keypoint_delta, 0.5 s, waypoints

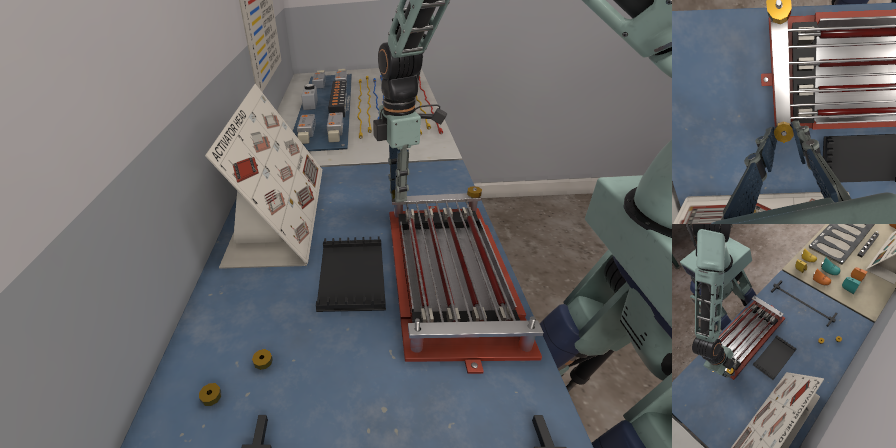R 103 480 806, 0 100 -1, 18 -1 -98, 29. Base. Camera 564, -5 57 82, 100 8 0

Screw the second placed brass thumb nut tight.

R499499501541499476459499524 B500500500
